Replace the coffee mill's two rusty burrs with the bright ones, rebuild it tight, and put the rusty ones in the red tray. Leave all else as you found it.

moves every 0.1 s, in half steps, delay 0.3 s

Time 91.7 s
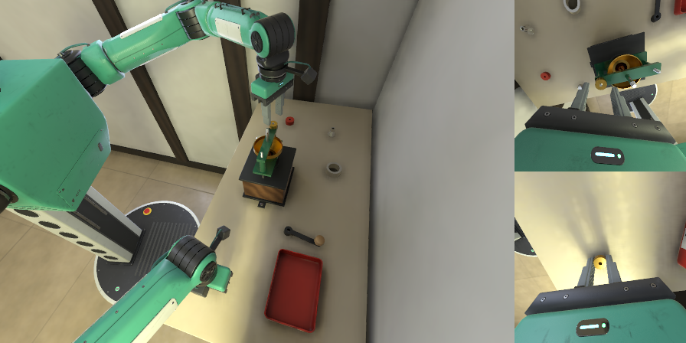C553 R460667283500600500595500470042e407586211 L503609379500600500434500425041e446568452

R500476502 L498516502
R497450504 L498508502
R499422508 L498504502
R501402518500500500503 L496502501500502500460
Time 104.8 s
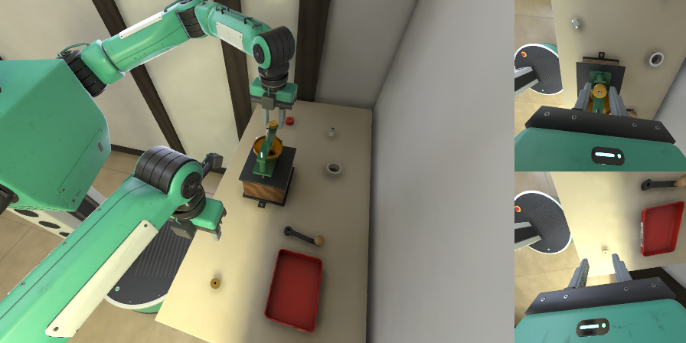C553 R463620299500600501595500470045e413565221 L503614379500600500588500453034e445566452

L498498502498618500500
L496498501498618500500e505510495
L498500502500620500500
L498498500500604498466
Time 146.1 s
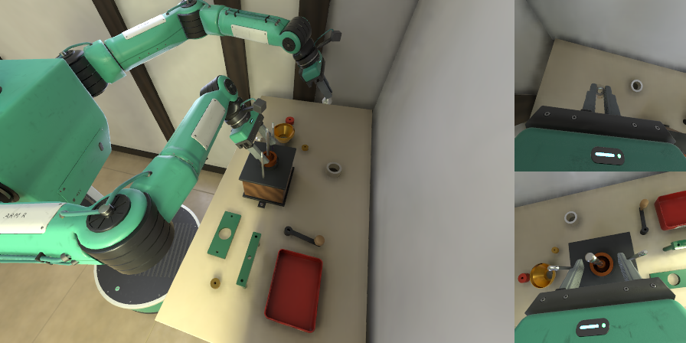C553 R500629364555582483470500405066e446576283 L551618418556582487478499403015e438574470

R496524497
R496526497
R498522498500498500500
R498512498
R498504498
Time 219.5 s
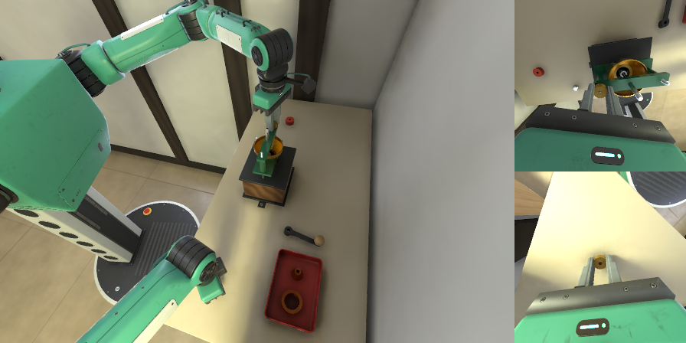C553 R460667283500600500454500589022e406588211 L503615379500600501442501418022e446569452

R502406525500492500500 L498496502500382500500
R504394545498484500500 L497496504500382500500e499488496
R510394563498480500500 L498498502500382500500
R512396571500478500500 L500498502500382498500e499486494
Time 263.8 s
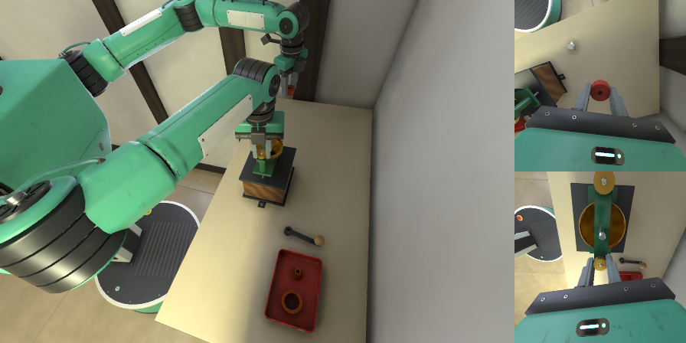C553 R495617351500600500598500480022e440556275 L518619427500600500570500571034e436569472

R493500493500622500500e491474515
R493500493500618500500
R496498497500486500500
hold
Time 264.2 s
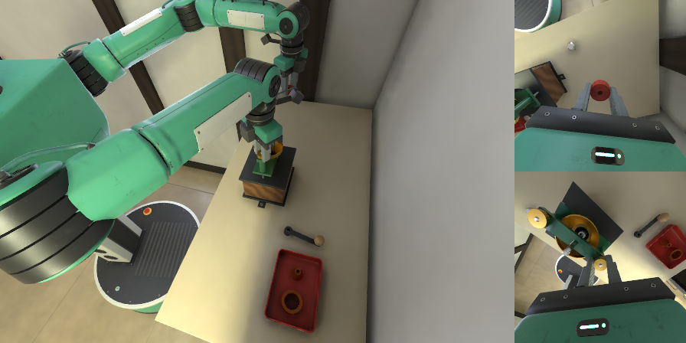C553 R495617351500600500546500411022e438550276 L518619427500600500570500571034e436569472

hold
hold
hold
R498496498500496498520
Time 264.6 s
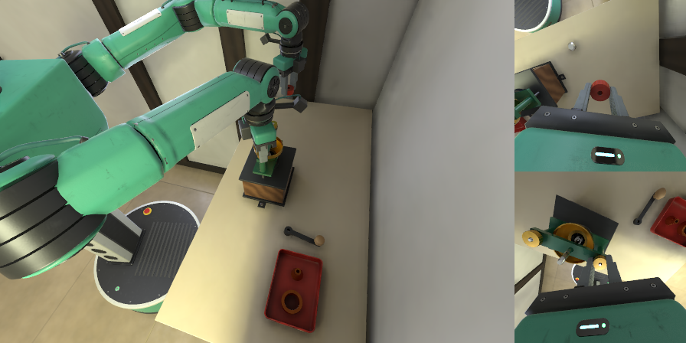C553 R495617350500600501529500404022e438549277 L518619427500600500570500571034e436569472

hold
R498494498498498500500
R498494498
R498480500
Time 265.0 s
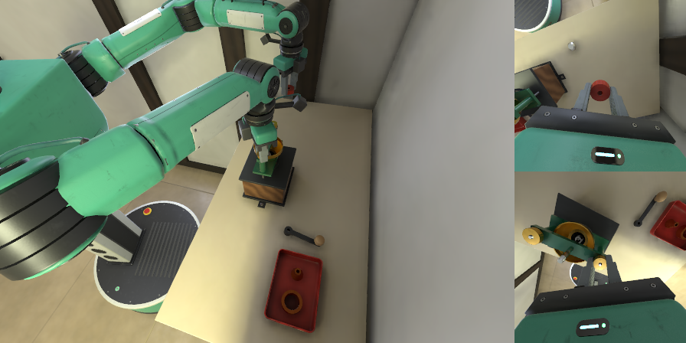C553 R495617350501600501531500405033e438549277 L518619427500600500570500571034e436569472

R498464498 L497496495
R499444492500502500500 L493490483
R503436482500506500500 L488482465
R517452460500514502500 L478468437
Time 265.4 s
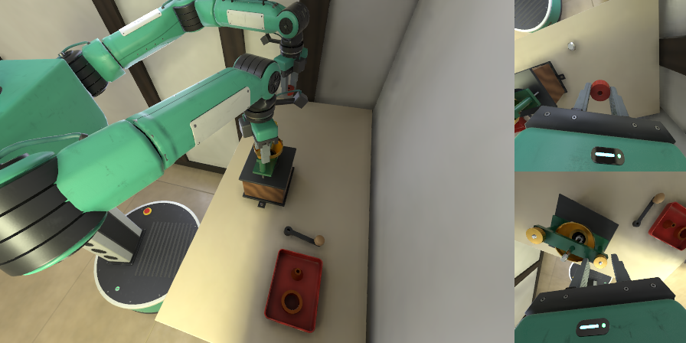C553 R495614351500600500532500405042e437548277 L518619427500600500570500571034e436569472

R528480442499522504500 L470456412
R532520434501530506500 L467448395e520470455
R529552438501534506500 L466446391e521466447
R528582442499538506500 L464446390e522468441
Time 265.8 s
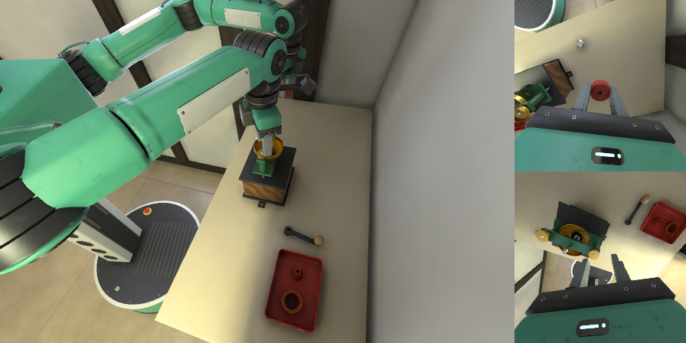C553 R498603345499600499524499403042e435544276 L515615418500600500570500571034e437568470

R528598446499540506500 L464446390e521468437
R528610444501542506500 L464444388
R528608444501542506500 L464446390
R525606448501540506500 L468452401
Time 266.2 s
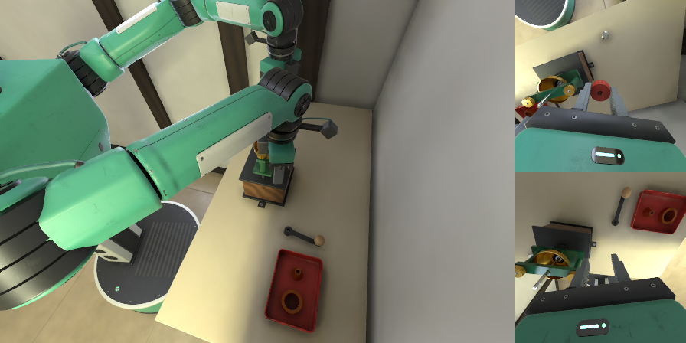C553 R504616332494600500498500400042e437550271 L508604394500600500570500571034e440561460

R522598457501536506500 L474460416e511474437
R513586472502522502500 L478478439e508484451
R504574489502510500500 L485496459
R500550498 L491520482
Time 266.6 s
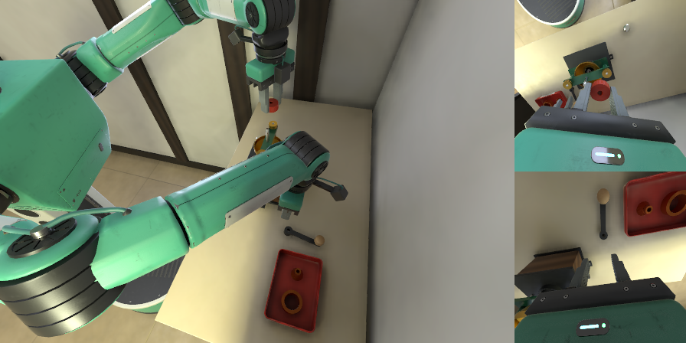C553 R510640321489599503469500405042e441563267 L501593372500600500570500571034e444554446

R500530502 L495538495
R498514502 L498540502
L498528500
L496512499
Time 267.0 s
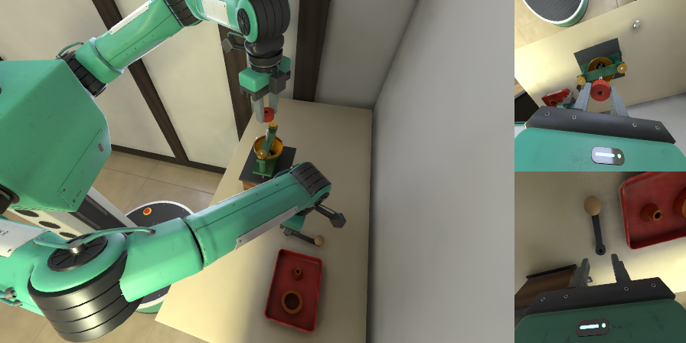C553 R512654318488599505461500408042e442573266 L499594365500600500570500571034e445552440

hold
hold
R498498500
hold
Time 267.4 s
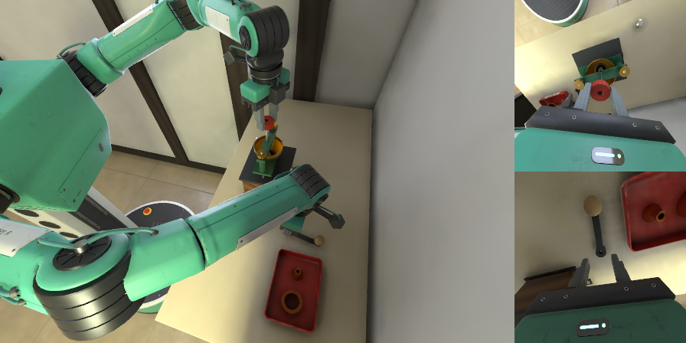C553 R512656318489599505462500408042e443574266 L498600365500600500570500571034e446556441

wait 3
L498498502
R498498502
L498500502
R498498502 L498500502
hold
hold
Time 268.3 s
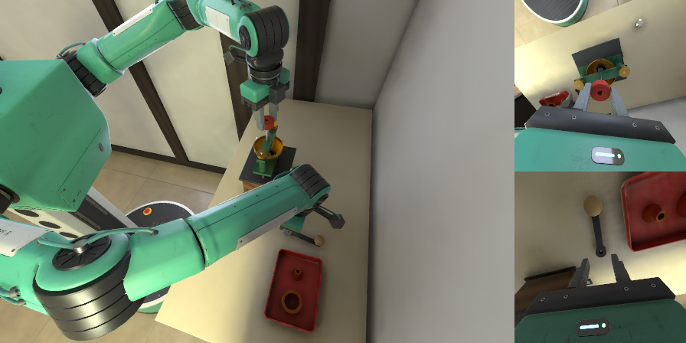C553 R512656318489599505462500408042e443574266 L499600365500600500570500571034e446556441

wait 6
L498502502
L498506502
L498508502
L498508500
L496508499
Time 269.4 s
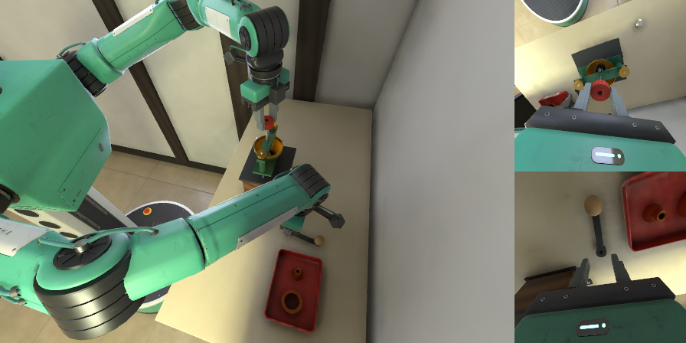C553 R512656318489599505462500408042e443574267 L499601365500600500570500571034e446556441

L496508499
L498508500
L498506502
L498506502
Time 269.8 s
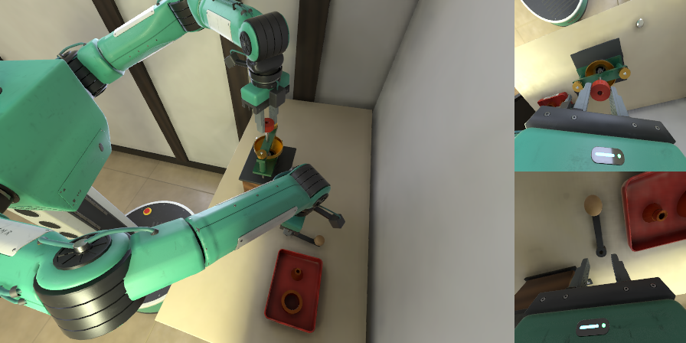C553 R512656318489599505462500408042e443574267 L499602365500600500571500571034e446557442

L498504500
hold
hold
hold
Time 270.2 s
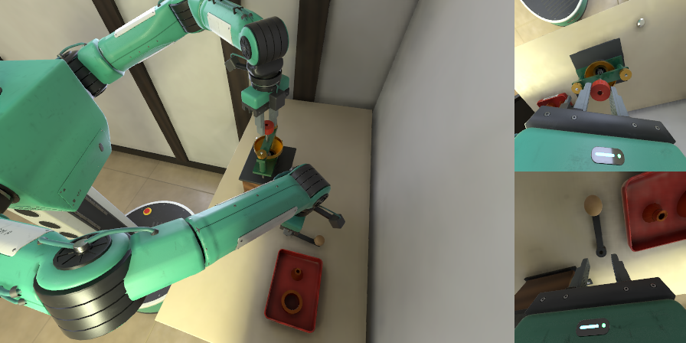C553 R512656318489599505462500408042e443574267 L499605365500600500570500571034e446558442

R496510499500502500500 L498512502e503502496
R496526499498504500500 L498528502
R494540499498504500500 L498536500
R494544499500504500500 L498536500
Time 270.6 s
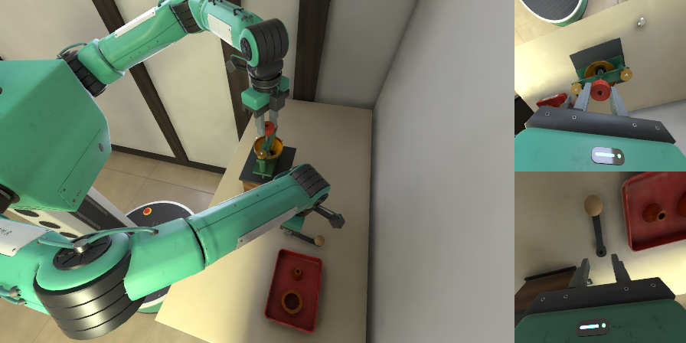C553 R512656318489599505461500408042e443574267 L499605365500600500570500571034e446558442

R494536499 L496528499
R496520499 L496518499
R496508499
R498502500500500500460
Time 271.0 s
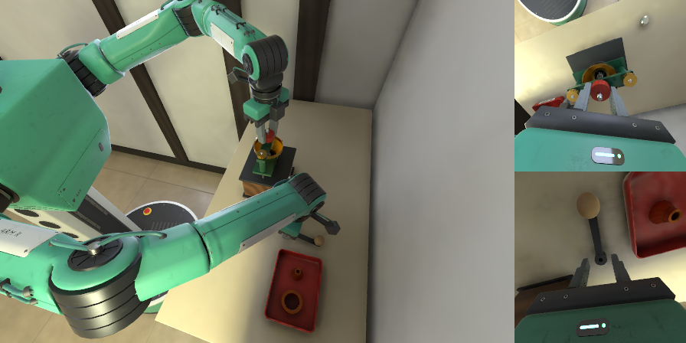C553 R511665318489599505459500409042e444579267 L499613365500600500570500571034e447562443

R498500500500500500460
R498500500500500500466
hold
hold
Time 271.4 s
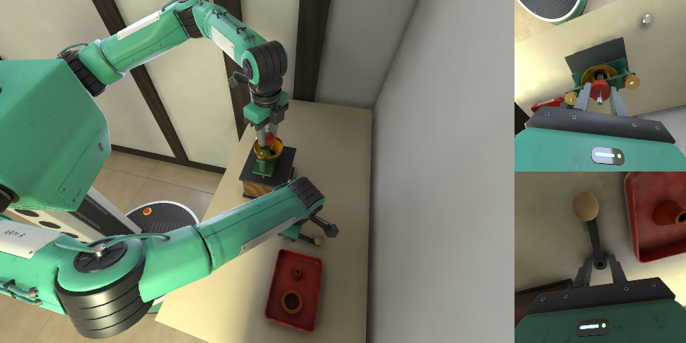C553 R511667318488599505459500409024e444580267 L499615365500600500570500571034e447562443

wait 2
R498484500e501492508 L496498499500500500519
R496462497
R496428489498498498500 L498496502
R494404475499496496500 L498494502
R492394454497492493500 L498482500
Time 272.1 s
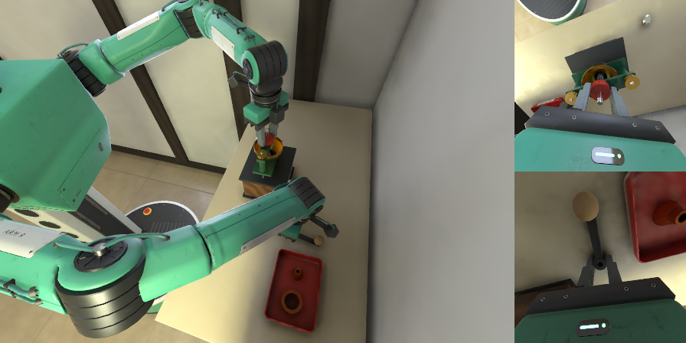C553 R511665318488599505459500409023e443577267 L499615365500600500570500571053e447562443

R488394437497488491500 L498464500
R488396429497486491500 L498440500e496472487
R490398429495488491500 L498422502e492464486
R490412439495490491500 L501428508e494470487
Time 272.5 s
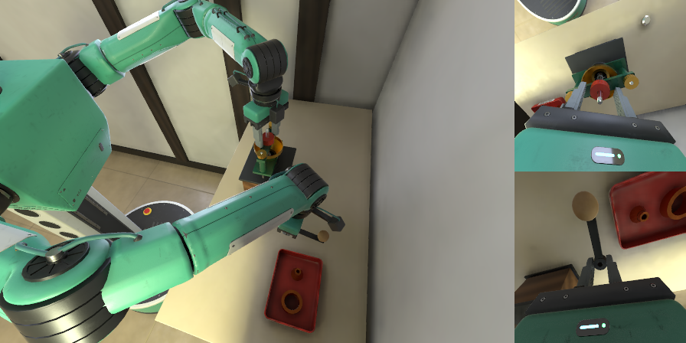C553 R510648313491600503461500408023e440567261 L499613365500600500570500571053e447562443

R492430452497490493500 L505452521500500500488
R495452469499494496500 L511486540
R497470483498496498500 L517516558
R497486493 L515540557
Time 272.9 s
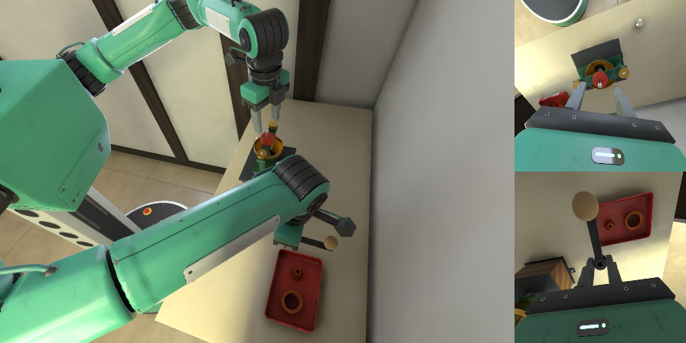C553 R508626297498600501471500404023e430554247 L499598366500600500571500571053e445554442

L511552544
L504560525e503528517
L501556508e505522505
L498540502
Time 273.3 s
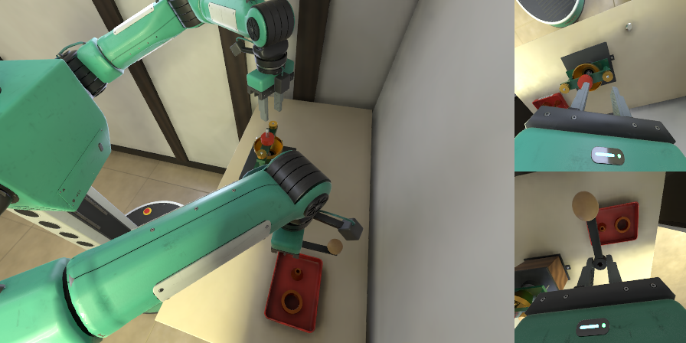C553 R508621293500600500473500404023e428553246 L502603377500600500570500571041e444559450

R498496500 L498524500
L498510500
L496504499500500500460
L496500499500500500460
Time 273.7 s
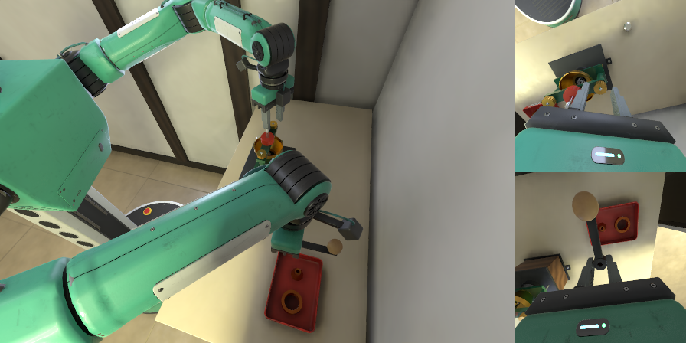C553 R508621293500600500473500404023e428553246 L503613379500600500571500571041e445562452

L498500502500500500471
hold
hold
hold
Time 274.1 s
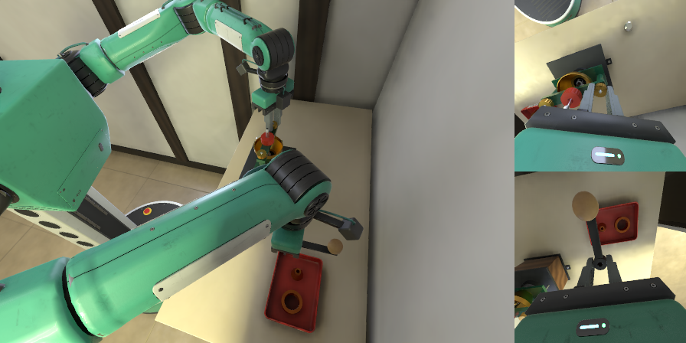C553 R508620293500600500473500404023e428553246 L503615379500600500570500571022e445563452

hold
L498500500500548500500
L498500500500598500500e505516497
L498500500498620500500
L498500502498618500500e507518497
L498500502498590500500
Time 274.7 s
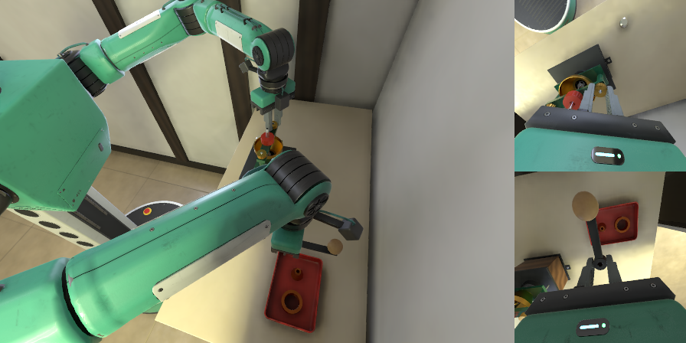C553 R508620293500600500473500404023e428553246 L503615379500600500585500553022e445564452

L498498502500482500500
hold
L498498500
hold
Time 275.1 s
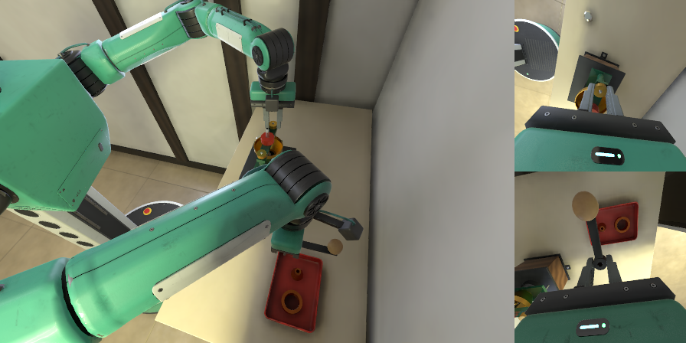C553 R508620293500600500473500404023e428553246 L503615379500600500600500491022e445567452

hold
L498498500500520500500
L498498500500544500500e503502492
L498498500500558500500
L498498500500558500520
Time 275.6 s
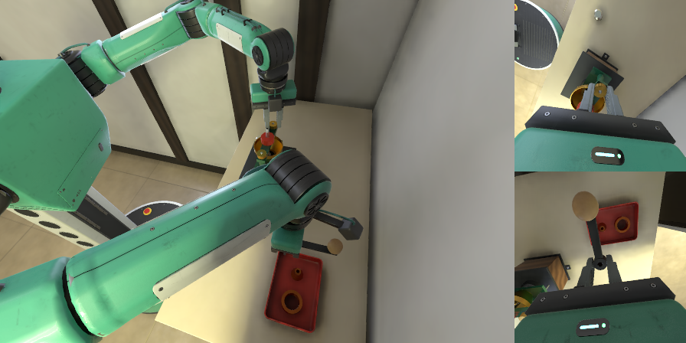C553 R508620293500600500473500404023e428553246 L503615379500600500599500510022e445567452

L498498500498538500500
L498496502
L498496502500504500500
R495496503 L498494502
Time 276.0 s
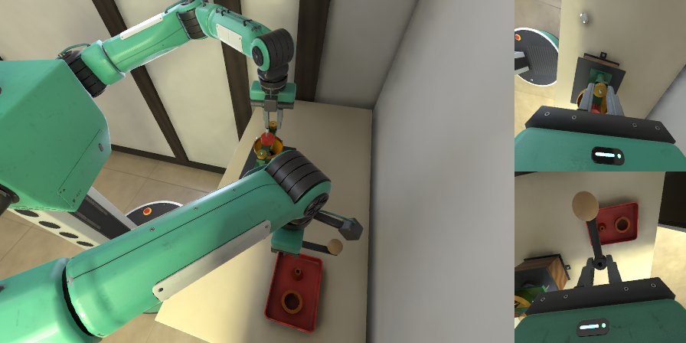C553 R508620293500600500473500404023e428553246 L503615379500600500596500473042e446568452

R496492513 L498480500
R493486529 L498462502500498500500
R490474557 L494444509500488500500e495472495
R486462583 L490436521500472500500e489466504
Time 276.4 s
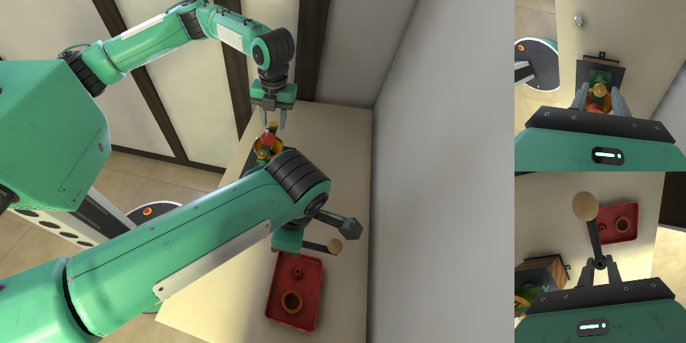C553 R508620293500600500473500404023e428553246 L503614379500600500595500470042e446568452

R482456603 L483452542500446498500e481474527
R481454608 L478482557500420500500e476490545
R483452611 L477512563500402500500e475502552
R483452611 L478532559502392500500e477508549
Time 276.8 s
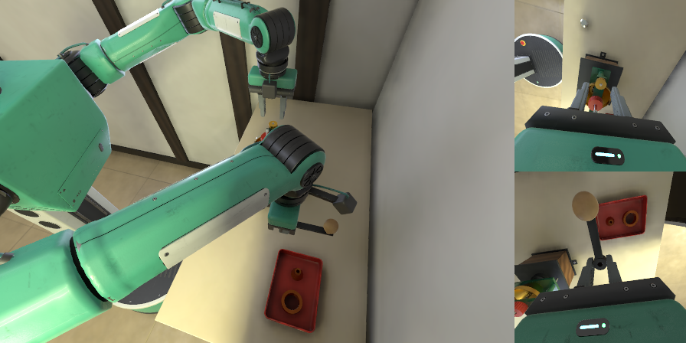C553 R507616305500600500473500404023e430550252 L502604381500600500598500479042e444562452

R481454608 L479552551502386500500e480516545
R482454606 L480566543500386500500e483522540
R482454604 L483570540500388500500e484522536
R482454603 L483570540500386500500e484522534
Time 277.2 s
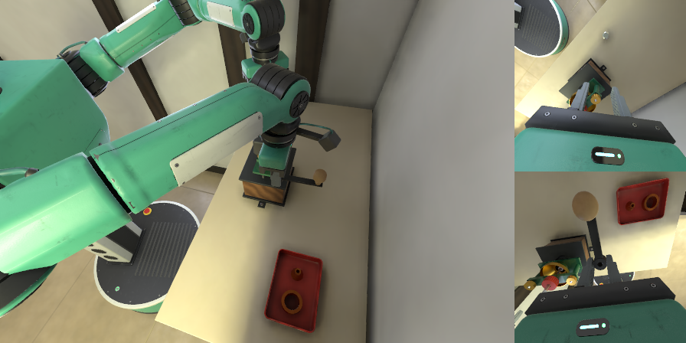C553 R503605331500600500473499404023e434543271 L498606395500600500584500555042e437562466

R484460591 L483572540500386500500e484524532
R487470573 L483572540502386500500e485526530
R490488549 L483570538502386502500e485526528
R493506529 L484568536500390500500e485524526
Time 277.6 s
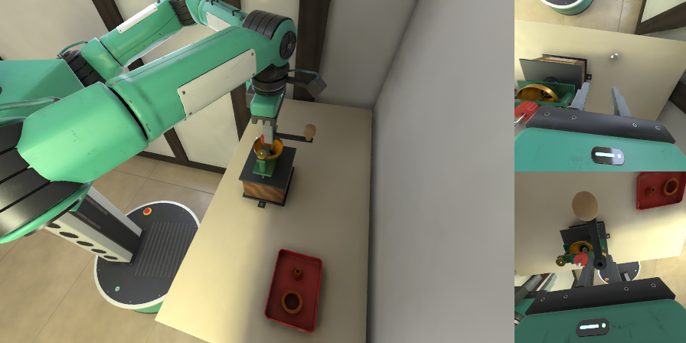C553 R500596351500600500473499404023e435541285 L495620402500600500525500597042e434565473

R496526513 L484564532500400500500e488522520
R497538504 L485558526500418500500
R496536497 L491560517500448500500
R497524495 L495562507502474500500
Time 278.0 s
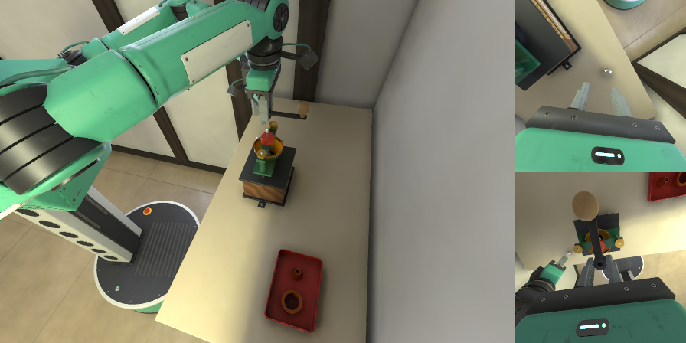C553 R498594364500600500473500404023e435541295 L492636411500600500445500584042e430570480

R499510496 L496550501
R498502498 L496532499
L498514498
hold
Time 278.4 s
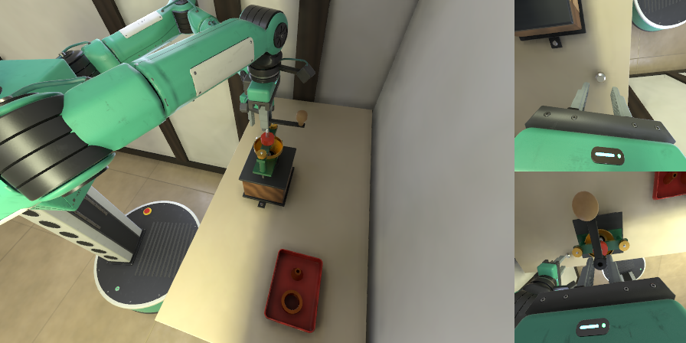C553 R498601365500600500473500404023e436543294 L490650416500600500416500554042e429575482

L498498498
hold
hold
hold
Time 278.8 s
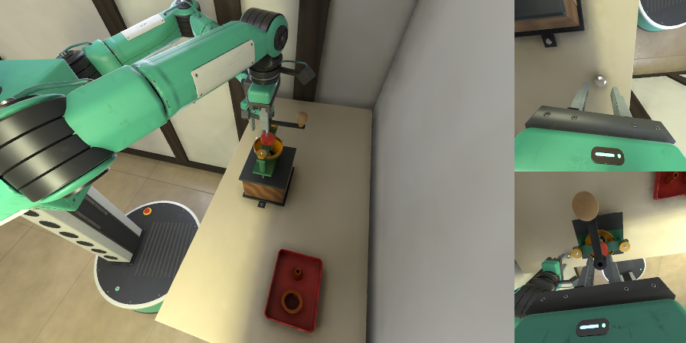C553 R499602365500600500473500404023e436544294 L490655416500600500415500553042e429577482

hold
hold
hold
R497498495 L498496498
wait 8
R496498497500498500500
R498502498
R500506498500498498500
R498510498500498498500
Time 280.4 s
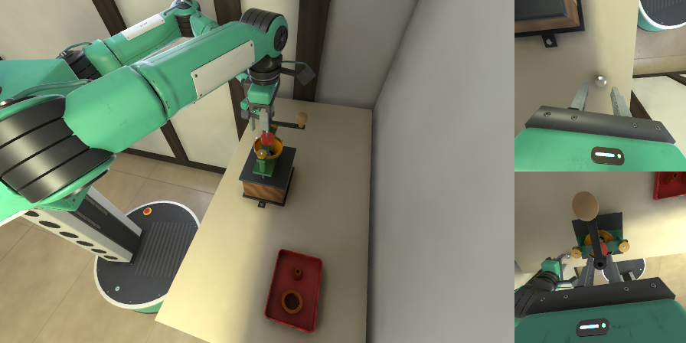C553 R498602364500600500473500404023e436544294 L490654415500600500415500553042e429577482

R498510498500498500500
R498510498
R498508498
R496508497
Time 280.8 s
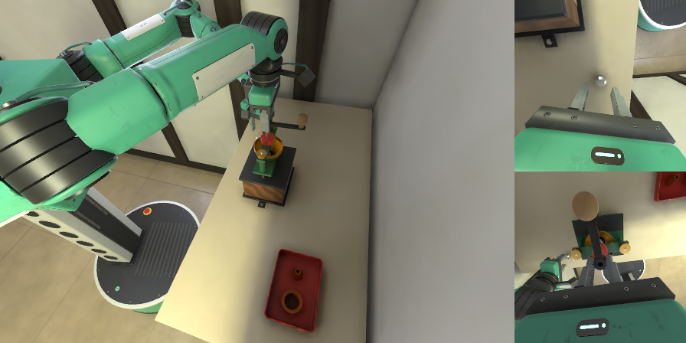C553 R499603364500600500475500403023e437544294 L490654416500600500415500553042e429577482

R496504497
hold
hold
R498506498 L496510497
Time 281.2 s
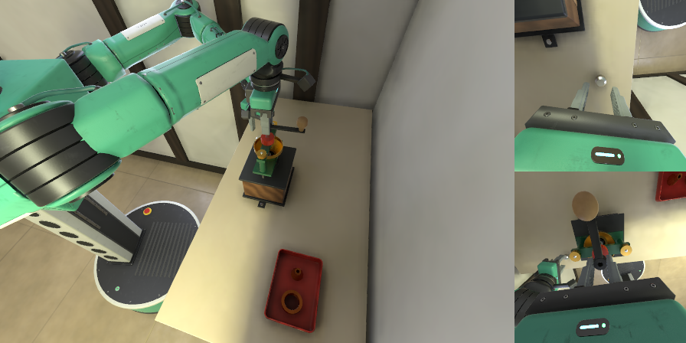C553 R499606364500600500476500403023e437545294 L490654416500600500415500553042e429577482

R498514498 L496526497e507508493
R498518498 L498540500e507512493
R498516498 L498544500
R496514497 L498534500
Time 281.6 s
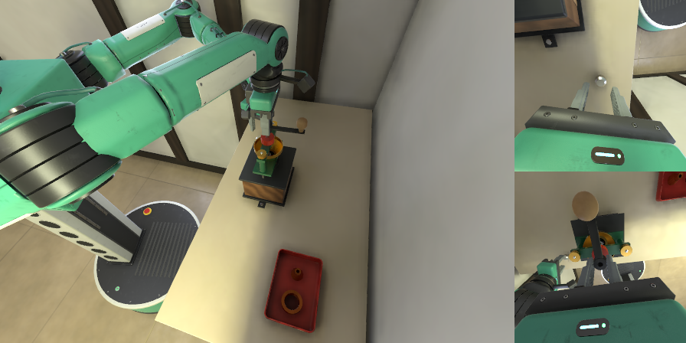C553 R499607364500600500475500403023e437546294 L490655415500600500415500553042e429578482

R496510497 L498520500
hold
L498502498500500498460
L498500498498500498460
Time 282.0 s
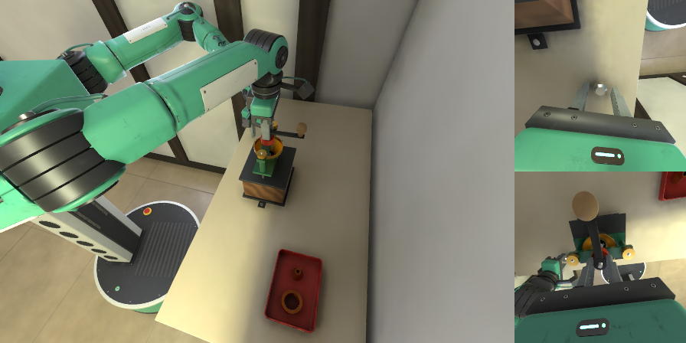C553 R499611364500600500475500403023e438548293 L490664415499600500415499553042e431581481

L496502499500500500460
L498500500
hold
hold
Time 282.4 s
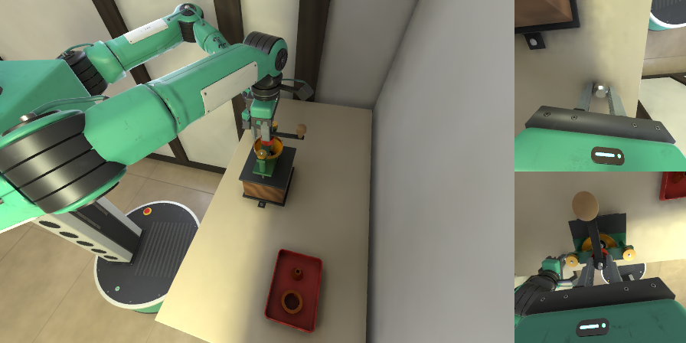C553 R499611364500600500475500403023e438548293 L490665415501600500415501553025e431581481

hold
hold
R498498498500500500519
hold
hold
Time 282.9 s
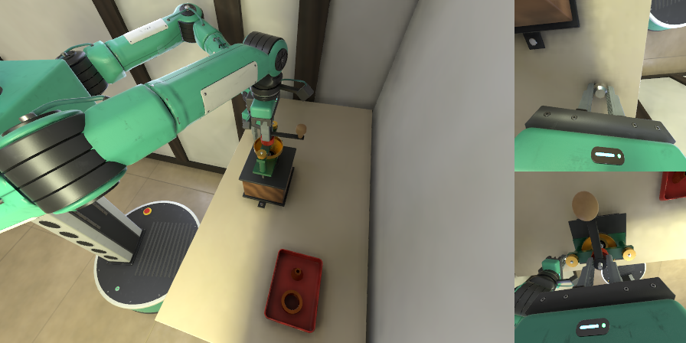C553 R499611364500600500475500403023e438548293 L490665416500600500415500553025e431581481

R496494499
R496482499
R496466497
R495444495
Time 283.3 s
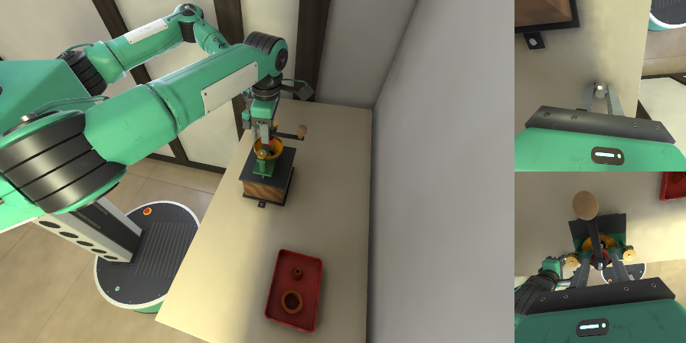C553 R499611364500600500475500403042e438548293 L490665416500600500415500553025e431582481

R491428492500502500540 L498496500
R477436482500508500540 L498482500
R461458469500514500540 L498462498
R438480449500522500534e473458431 L499428492500498500500
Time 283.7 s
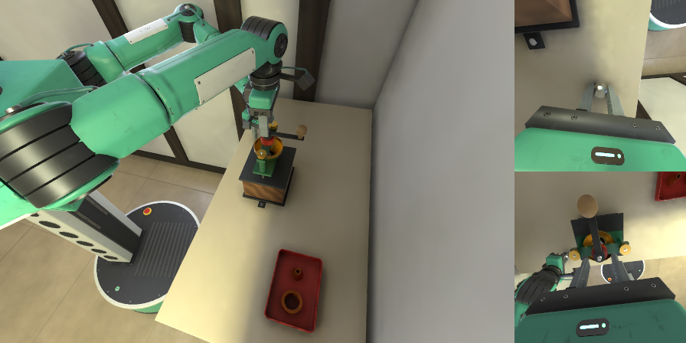C553 R498603364500600500475500403044e437545294 L490665416500600500415500553025e431581481

R420496434500528500500e466456413 L500398488500494500500
R409506426502532500500e460460404 L500380478500490500500
R406508423500534500500e455466405 L503378468500486500500
R406508423500534500500e450470410 L507380457500480500500
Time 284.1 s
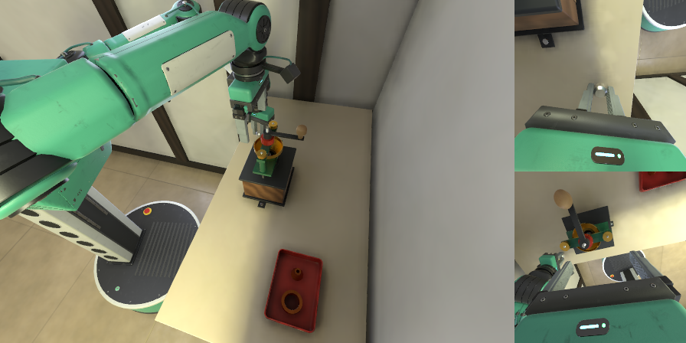C553 R486595354500600500461500408110e430534280 L490652415500600500414500552025e429576482

R406508423500534500500 L509386447502474500500
R404508423500534502500 L510392431502466500500e529446440
R404508423500534502500 L512400419500462500500e530446432
R405508425500534502500 L515410411500458498500e532450422
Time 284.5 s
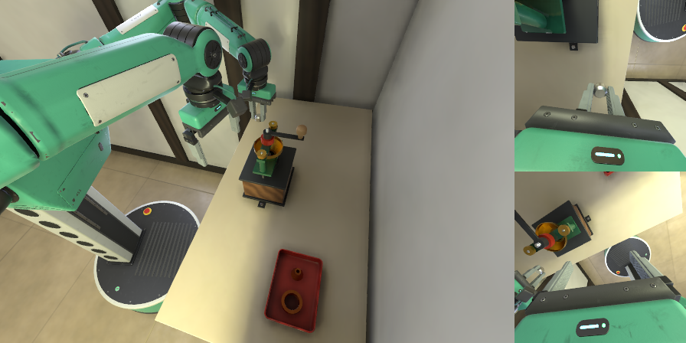C553 R469597341501600500442501419110e422528264 L492629408500600500409500541025e430568479

R411508430500532502500 L516418405500454498500e533454412
R423506438500528502500 L515422403500452500500e530456406
R439504451500522500500 L514426405500452500500e524458405
R457504466500514500500 L514436417500458500500
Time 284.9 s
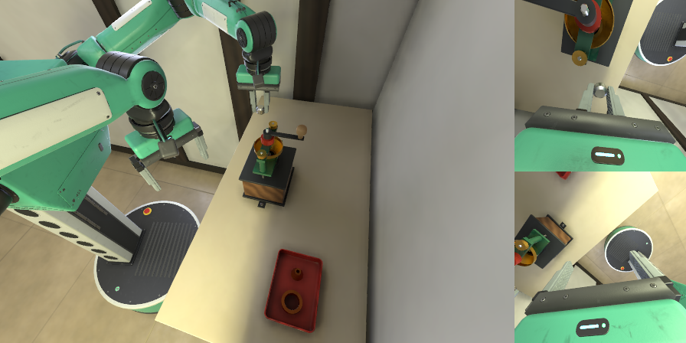C553 R447599323500600500421500438110e404523243 L495607388500600500400500508025e437553461

R473502481500508502500 L512448431500466498500
R487500494498504502500 L508470451500474498500
R496498499 L505492470500484498500
R498498502500500500500 L500518486498492500500
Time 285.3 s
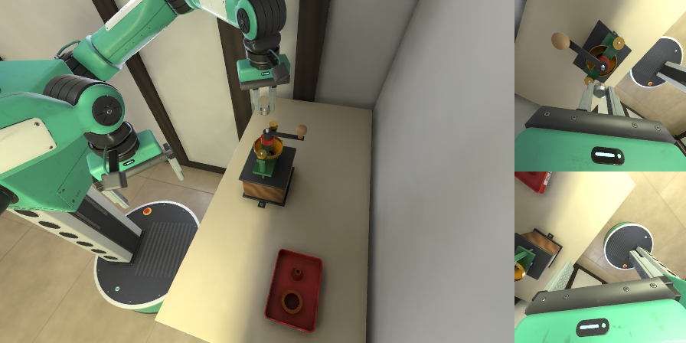C553 R437600315500600501415501447110e396522235 L498594371500600500402500480025e440547446

L498538498
L498538502
L498528502500500500500
L498512502
